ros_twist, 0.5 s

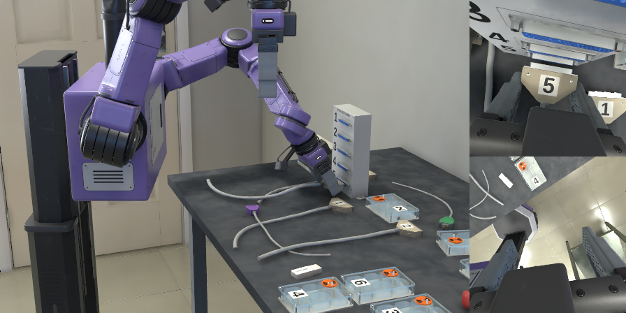R 380 -447 432, 0 0 -100, 0 -100 0, 94. L 545 169 30, 46 18 -87, 35 -94 0, 69. Base. Camera 367 -1638 690, -3 95 -31, 100 3 -1

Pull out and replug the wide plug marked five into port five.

right_twist: {linear: {x: 0.000, y: 0.000, z: 0.000}, angular: {x: 0.00, y: 0.00, z: 0.00}}
right_gripper: {position: 0.094}
left_twist: {linear: {x: 0.013, y: 0.006, z: -0.002}, angular: {x: -0.01, y: -0.02, z: 0.00}}
left_gripper: {position: 0.059}
cmd_vel: {linear: {x: 0.000, y: 0.000}, angular: {z: 0.000}}
